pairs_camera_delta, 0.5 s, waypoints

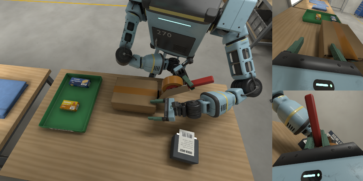R 282 -23 654, 26 66 -70, -53 -51 -68, 22. L 83 104 691, -93 6 37, 17 -80 57, 90. Base. Camera 1520, -1 -54 -84

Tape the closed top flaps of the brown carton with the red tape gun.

R: position x=-6 y=+12 z=+19 rotation rx=+0.2 ry=-1.3 rz=+1.1 grip=-22 | L: position x=+1 y=+4 z=+8 rotation rx=-1.3 ry=+1.1 rz=-0.4 grip=+1 | base forward=+0 left=+0 turn_left=+0.0
